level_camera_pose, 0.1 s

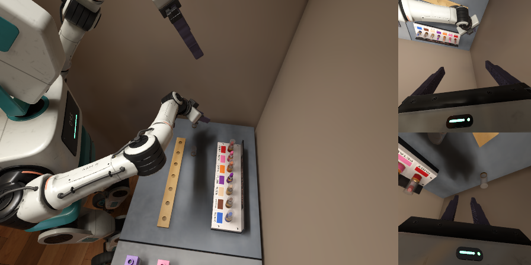R 58 741 673, 51 75 41, -63 1 77, 38. L -8 309 573, 48 87 14, -28 0 96, 128. Base. Camera 858, 4 79 62, 100 -5 0
R514685418551575541437501577038 L498577393548587514472500596128 B500500500

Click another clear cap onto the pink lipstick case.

R507691425546576546430500571038
